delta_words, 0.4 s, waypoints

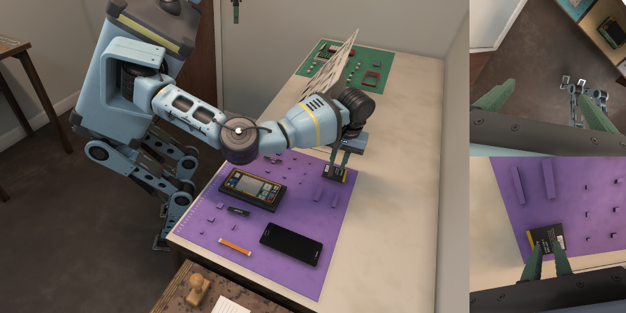R 306 643 665, 0 100 0, -91 0 41, 20. L 6 480 1451, 0 100 0, 1 0 -100, 110. Base. Camera 689, 0 68 74, 100 0 0

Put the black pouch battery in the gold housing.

R down 3 near 2 tipaway 0 open 40 L right 0 B500500500
